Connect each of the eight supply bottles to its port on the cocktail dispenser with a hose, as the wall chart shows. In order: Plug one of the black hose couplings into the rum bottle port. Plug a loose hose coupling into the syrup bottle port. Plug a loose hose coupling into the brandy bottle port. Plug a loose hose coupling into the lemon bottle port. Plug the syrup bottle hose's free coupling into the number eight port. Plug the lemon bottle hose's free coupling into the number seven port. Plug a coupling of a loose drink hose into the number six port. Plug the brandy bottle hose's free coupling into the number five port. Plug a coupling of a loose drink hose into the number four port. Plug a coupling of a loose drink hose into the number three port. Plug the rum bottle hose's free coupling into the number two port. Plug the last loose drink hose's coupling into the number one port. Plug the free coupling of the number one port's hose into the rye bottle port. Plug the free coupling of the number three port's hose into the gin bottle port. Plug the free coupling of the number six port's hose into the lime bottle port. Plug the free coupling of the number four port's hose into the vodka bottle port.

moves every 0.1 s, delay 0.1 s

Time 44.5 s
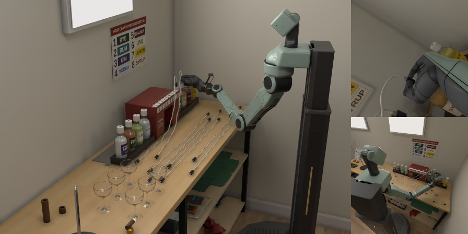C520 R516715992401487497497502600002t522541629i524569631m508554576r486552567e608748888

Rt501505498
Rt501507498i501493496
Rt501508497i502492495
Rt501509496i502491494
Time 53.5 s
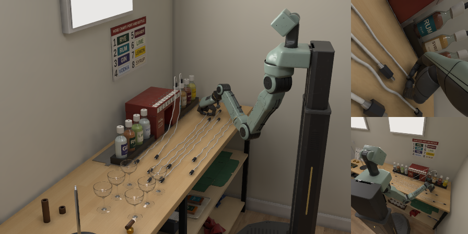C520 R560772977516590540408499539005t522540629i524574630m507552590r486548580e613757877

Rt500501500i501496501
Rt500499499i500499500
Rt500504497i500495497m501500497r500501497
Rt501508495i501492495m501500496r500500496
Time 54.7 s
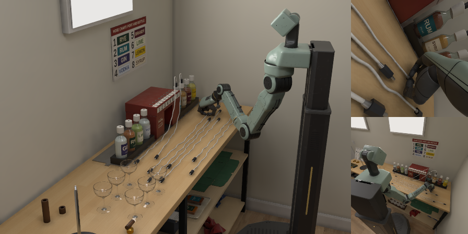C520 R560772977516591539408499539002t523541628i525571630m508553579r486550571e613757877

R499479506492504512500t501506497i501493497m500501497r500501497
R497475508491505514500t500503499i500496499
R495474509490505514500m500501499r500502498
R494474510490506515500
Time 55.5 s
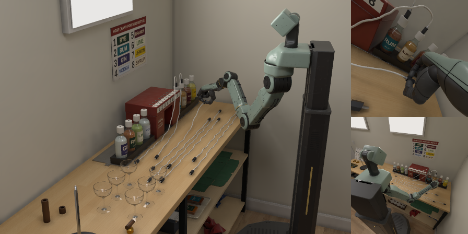C520 R554752984480597513421476556002t523541629i524570631m508554576r486552567e615748892

R491477512490505515500
R492477513491505515500
R492478512491505515500i501494497
R491479511490506515500i501495497
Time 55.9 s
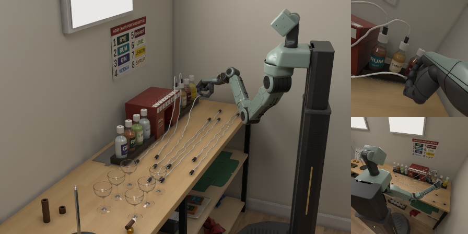C520 R550741989460591501431469566002t523541629i524570631m508554576r486552567e616742899

R491480512490506514500
R492480512491505515500
R492481511491505515500
R492481511490506515500t500506497i501494497
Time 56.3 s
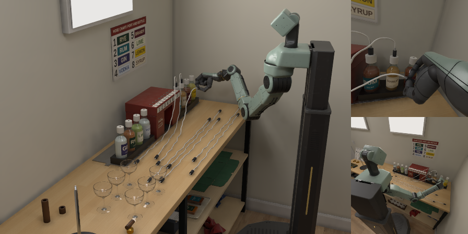C520 R545732993440580492444466576002t523541629i524570630m508554576r486552567e617738903

R491481511490506515500t500505498i501495498
R491483511490505515500i501494497
R491483511491505515500i501495497
R492484511491506515500i501494497
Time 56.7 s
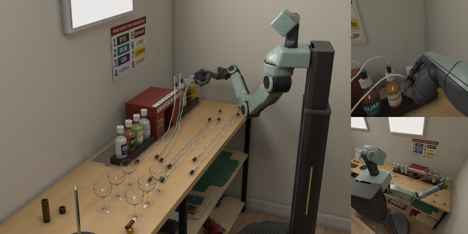C520 R540723998423562486458468585002t523541629i524570631m508554576r486552567e617735906

R491485511490506515500
R490485511490506514500i501495497
R490487511490505514500
R490488511490505515500
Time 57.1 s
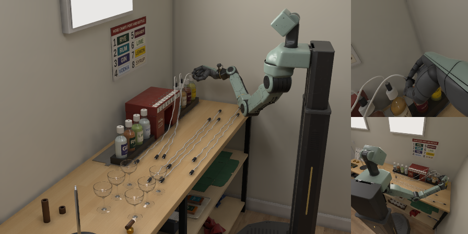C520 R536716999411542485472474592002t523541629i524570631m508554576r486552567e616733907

R489490510490506515500i501494497
R488492510490506515500
R489495509490506514500t501506497i501493496
R489497509490506514500t501507497i501492496
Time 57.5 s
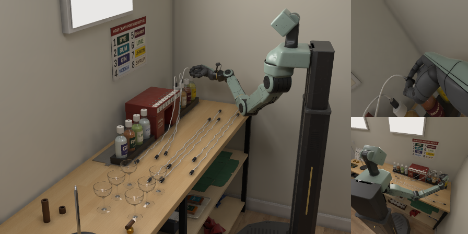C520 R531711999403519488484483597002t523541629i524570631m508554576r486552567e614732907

R489502508490506515500t501509496i502491495
R489505507490506515500t501510495i502490494
R491509505492505512500t501511495i502489494
R492509503494504509500
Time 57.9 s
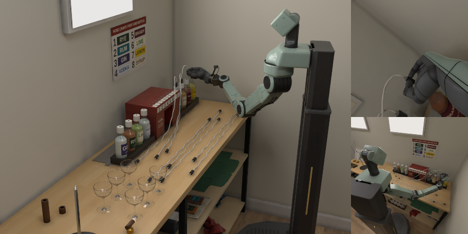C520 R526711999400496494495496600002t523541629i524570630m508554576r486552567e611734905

R496506501496502505500t501509496i502490495
R499502500t501508496i502492495
Rt500504498i501495497m500500499
hold
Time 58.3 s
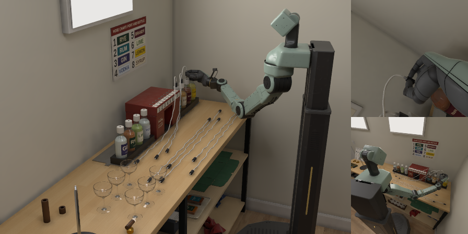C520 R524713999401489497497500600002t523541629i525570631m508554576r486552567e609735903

hold
hold
hold
R500499499
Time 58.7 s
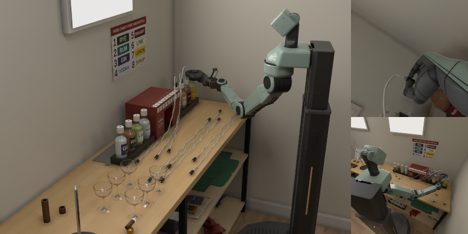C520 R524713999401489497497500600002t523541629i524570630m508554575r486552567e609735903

hold
hold
hold
R500504500499500502500
R501508500497500503500
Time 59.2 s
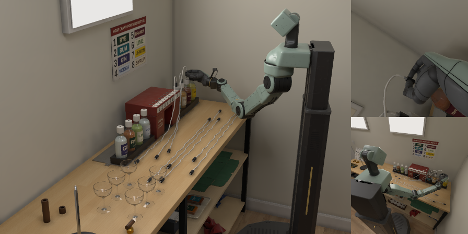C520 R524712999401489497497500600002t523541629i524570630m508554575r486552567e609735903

R500508500
R500505500
R500504500
R500505500
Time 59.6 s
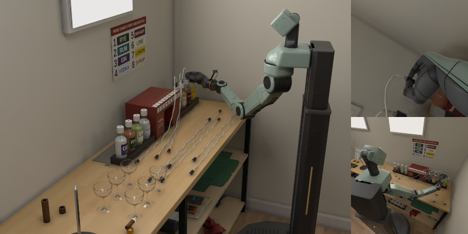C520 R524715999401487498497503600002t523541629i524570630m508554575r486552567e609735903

hold
Ri501494497m500500501
Rt500506498i501493496
Rt501507497i502492495
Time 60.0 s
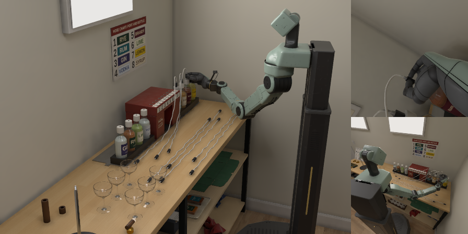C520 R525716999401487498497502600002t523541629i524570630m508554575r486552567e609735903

R500502499t501511496i502489494r500499501
R500505499t502518491i504483489m500499501r500499502
R499508500t503523487i505478485r500499501
R499512500
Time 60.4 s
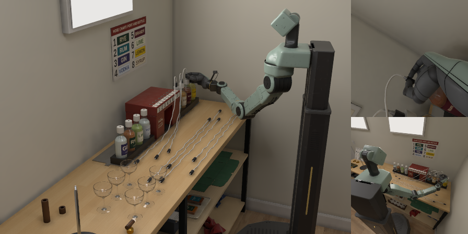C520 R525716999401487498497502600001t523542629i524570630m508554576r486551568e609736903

R500513500t502524486i505476484m500501500
R500516499m500501499
R500519500499500500500r500501499
R499519500t501524485i504477485
